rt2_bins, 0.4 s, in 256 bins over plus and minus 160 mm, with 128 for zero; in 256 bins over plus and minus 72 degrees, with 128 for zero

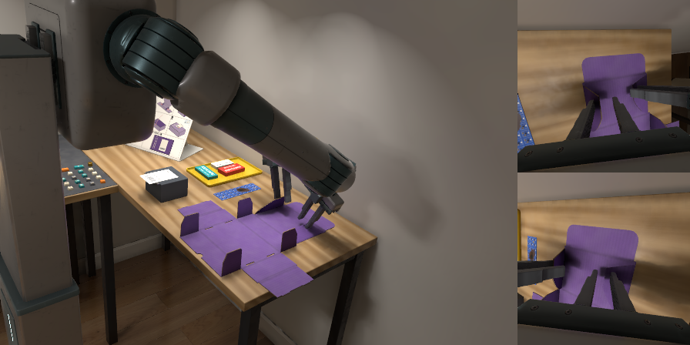R 699 -82 29, 0 40 -92, 1 -92 -40, 30. L 697 36 61, 0 -30 -95, 1 -95 30, 42. Base. Camera -283 -891 766, 62 67 -42, 76 -64 10

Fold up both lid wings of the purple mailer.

0 128 128 128 128 128 128 195 128 120 109 121 128 128 194 128 128 128
